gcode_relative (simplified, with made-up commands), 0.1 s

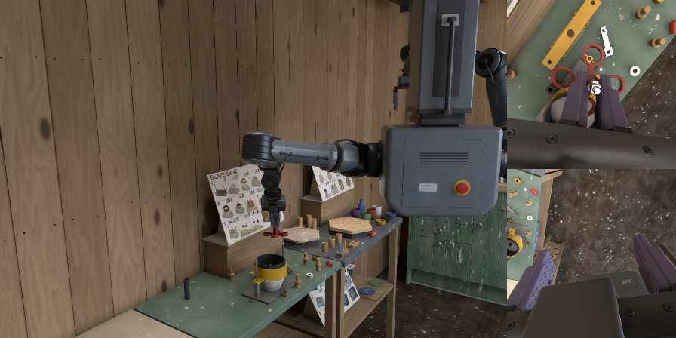R 392 5 693, 0 0 -100, 0 -100 0, 94. L 260 535 242, 32 -3 -95, -1 -100 2, 14. Base. Camera -1389 366 774, 97 15 -18, 15 -99 -2

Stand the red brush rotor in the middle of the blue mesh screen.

T2 G91 G1 X-15.1 Y1.8 Z0.8 A0.0 B-0.7 C-4.0 S0.1
